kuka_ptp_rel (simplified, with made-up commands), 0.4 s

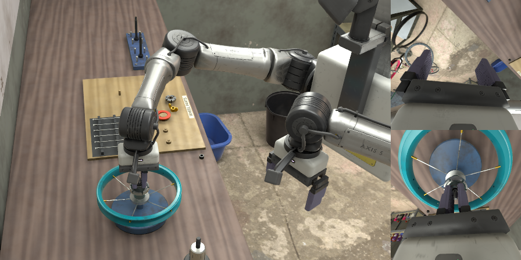R joints 106 33 -108 76 -75 85 -19, 631 -226 970, 1 0 -100, 86 -51 1, 12. L joints 122 32 -98 94 118 -97 62, 500 135 1140, 0 0 -100, 0 -100 0, 94. Torso joints 224. Base. Camera 1157 561 1830, -54 -60 -60, -77 64 5

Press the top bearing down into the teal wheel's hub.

R: PTP_REL {A1 -0.31, A2 0.19, A3 -0.11, A4 0.44, A5 -0.22, A6 -0.40, A7 0.24}
R: GRIP(11.7)
L: PTP_REL {A1 0.04, A2 0.05, A3 0.02, A4 0.14, A5 0.07, A6 -0.01, A7 0.10}
